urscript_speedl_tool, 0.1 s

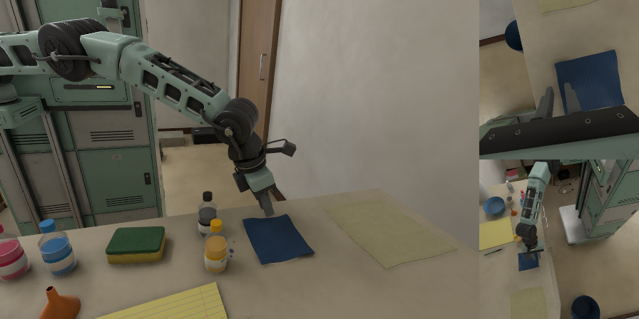R 79 330 453, 35 93 8, 28 -2 -96, 22. Camera 1166, 2 42 91, 100 -5 0

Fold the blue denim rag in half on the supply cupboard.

speedl(in_tool([0.007, 0.011, 0.021, 0.00, 0.00, 0.00]), a=5)
rq_move(205)
